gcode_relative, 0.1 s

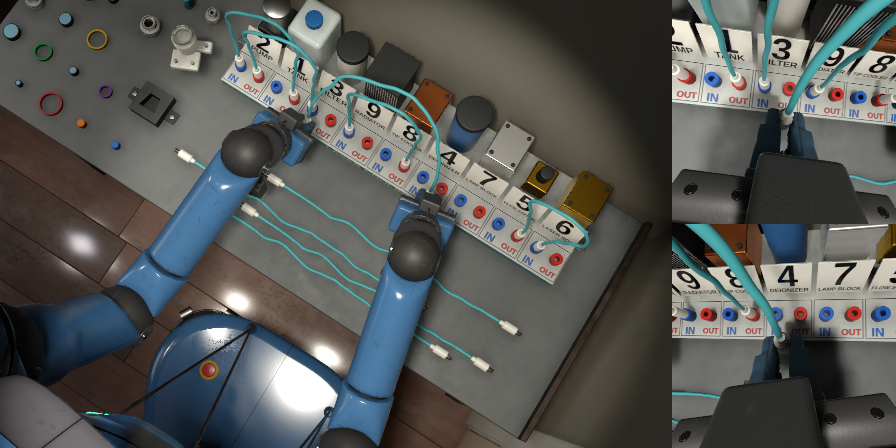R 580 -106 147, 55 12 -82, 15 -99 -4, 14. L 584 145 148, 55 -6 -83, -9 -100 2, 12. Base. Camera 274 -115 1497, 14 9 -99, 52 -86 0

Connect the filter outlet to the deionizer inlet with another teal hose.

T1 G91 G1 X10.2 Y5.6 Z-9.6 A0.1 B-2.2 C0.6 S0.0
T2 G91 G1 X9.9 Y-3.6 Z-9.8 A-0.3 B-2.4 C-0.3 S0.1
